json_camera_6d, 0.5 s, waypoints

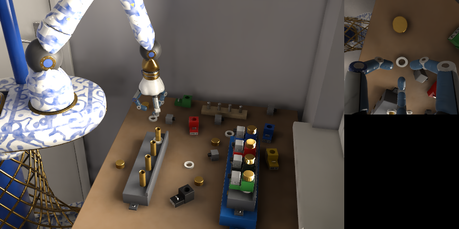R -73 -13 1578, 0 81 58, 98 11 -16, 40, tips 0 -28 132, 24 14 132, -24 14 133. Base. Camera 1758, 0 -82 -58
{"arm": {"position": [-0.073, -0.013, 1.578], "rotation": [0.192, -0.569, 0.800, 0.981, 0.111, -0.157], "gripper": 0.040, "thumb": [0.000, -0.028, 0.132], "index": [0.024, 0.014, 0.132], "middle": [-0.024, 0.014, 0.133]}, "base": [0.000, 0.000, 0.000]}

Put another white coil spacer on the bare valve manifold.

{"arm": {"position": [-0.071, 0.015, 1.597], "rotation": [0.192, -0.569, 0.799, 0.981, 0.111, -0.157], "gripper": 0.039, "thumb": [0.000, -0.027, 0.132], "index": [0.024, 0.014, 0.133], "middle": [-0.024, 0.014, 0.133]}, "base": [0.000, 0.000, 0.000]}
